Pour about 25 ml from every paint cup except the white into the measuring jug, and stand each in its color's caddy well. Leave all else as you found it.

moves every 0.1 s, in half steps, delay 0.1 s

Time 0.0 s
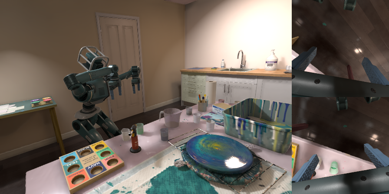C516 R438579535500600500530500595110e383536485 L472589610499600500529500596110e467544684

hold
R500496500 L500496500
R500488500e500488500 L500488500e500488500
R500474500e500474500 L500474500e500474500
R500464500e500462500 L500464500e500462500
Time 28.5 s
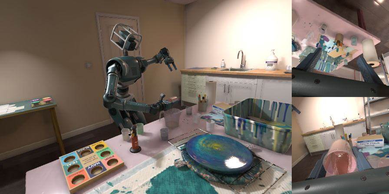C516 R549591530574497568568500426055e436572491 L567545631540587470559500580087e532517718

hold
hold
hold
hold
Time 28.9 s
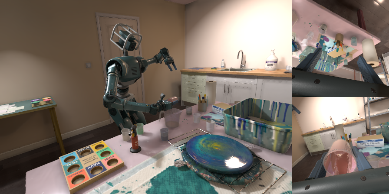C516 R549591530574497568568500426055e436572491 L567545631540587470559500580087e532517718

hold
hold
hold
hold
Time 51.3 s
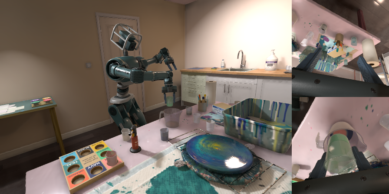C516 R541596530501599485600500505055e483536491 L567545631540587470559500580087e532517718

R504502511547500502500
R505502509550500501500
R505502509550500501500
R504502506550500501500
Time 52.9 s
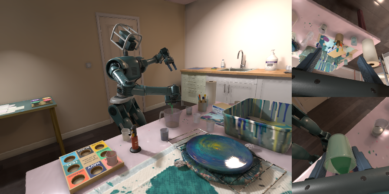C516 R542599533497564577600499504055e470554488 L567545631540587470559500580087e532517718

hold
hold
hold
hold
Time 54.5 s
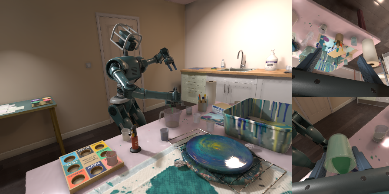C516 R542599533496550587600500504055e471558491 L567545631540587470559500580087e532517718

hold
hold
hold
R502500501493498501500
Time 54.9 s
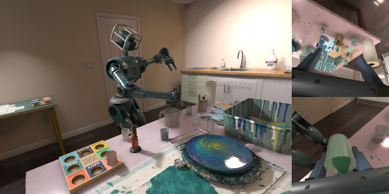C516 R542599533496550586600500504055e471558491 L567545631540587470559500580087e532517718

R503498504482498500500
R502494505468500498500
R498492504455500497500
R498492504446500497500e498450481
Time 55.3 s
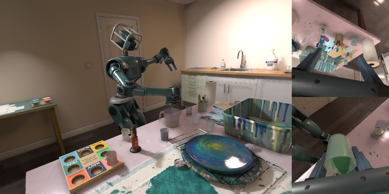C516 R542599533496568573600500505055e470553488 L567545631540587471559500580087e532517718

R500492500442500497500
R501492498442500497500
R500494496442500497500
R500496491442500497500
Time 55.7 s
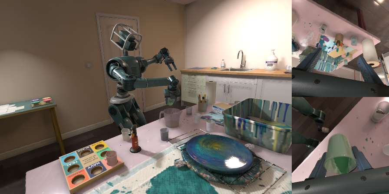C516 R542597533498593538600500505055e473543487 L567545631540587471559500580087e532517718

R501496489442500497500
R501496487442500497500
R501498487442500497500
R501500485444500498500
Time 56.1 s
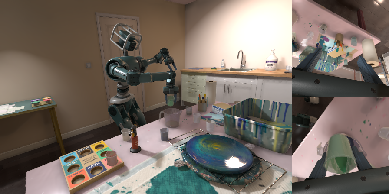C516 R543596530500600495600500505055e481536490 L567545631540587471559500580087e532517718

R501500485450500499500
R501500489465500499500
R501500494478500499500
R500502496489500499500
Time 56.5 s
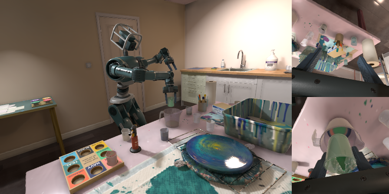C516 R543596528501595467600500504055e488534495 L567545631540587471559500580087e532517718

hold
R500500500
hold
hold
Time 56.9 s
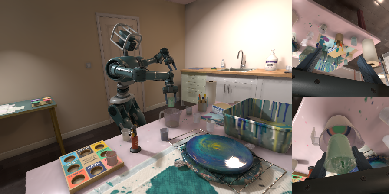C516 R543596528501594466600500504055e489534495 L567545631540587470559500580087e532517718

R500488500
R498476499
R492466494500506500500
R483460485500516500500
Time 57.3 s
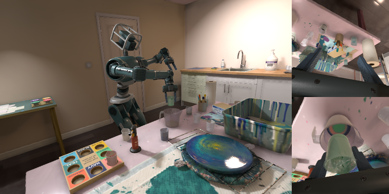C516 R542592527501594466600500503055e488532495 L567545631540587470559500580087e532517718

R468460474500528500500
R455462464500538500500e468476474
R442476453499550502500e457468469 Le499500502
R433490444499558502500e449476467
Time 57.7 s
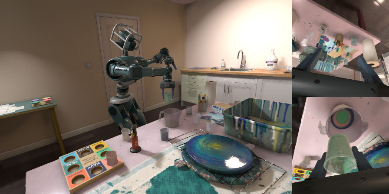C516 R533585520492594467597500475055e481526489 L567545631540587470559500580087e532517718

R428498442500562500500
R426500441500564500500
R425500443499564502500
R427500444499564502500
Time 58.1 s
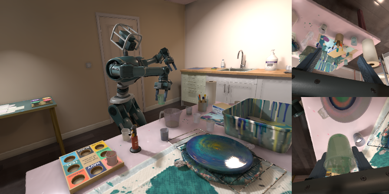C516 R517584507478594475575500434055e466526482 L567545631540587470559500580087e532517718

R430500443500564500500
R430500443500564500500
R430500443500562500500
R429500444500562500500
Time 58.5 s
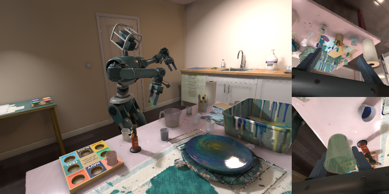C516 R501585495469594488536500407055e448527477 L567545631540587470559500580087e532517718

R431498445500564500500
R432500444499564502500
R433500444499562502500
R433500444500562500500
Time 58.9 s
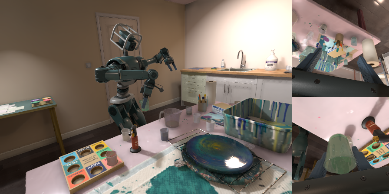C516 R486585483466594504489500401055e431528477 L567545631540587470559500580087e532517718

R433500444500564500500
R434500443500564500500
R436500443500562500500
R436500443499562502500
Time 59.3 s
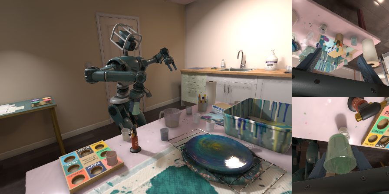C516 R472585471472594519444501417055e415528480 L567545631540587470559500580087e532517718

R436500443499564502500
R437498442500564500500
R437498442500562500500
R435500441497562501500
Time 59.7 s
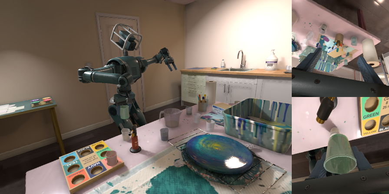C516 R458584459484594530412501452055e405527484 L567545631540587470559500580087e532517718

R438500440497564501500e466502515
R438500440500564500500e474504512
R439504441500560500500e481504509
R442510444499558502500e486500507
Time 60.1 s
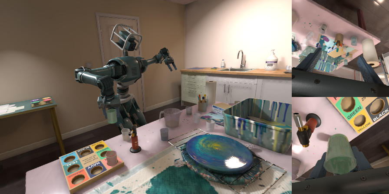C516 R444585446499594534400500497055e399527487 L567545631540587470559500580087e532517718

R451526453499550502500e493500501
R462546462500538500500e503502499
R475570473500524500500e511504494
R485584484497514501500e518506491 Le502502501
